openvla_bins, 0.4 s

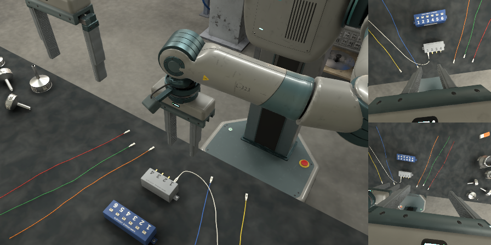R -226 -126 686, 0 68 74, -83 -41 38, 128. L -3 52 779, 0 68 74, -83 -41 38, 50. Camera 1566, 0 -68 -74

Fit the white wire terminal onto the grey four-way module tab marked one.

done
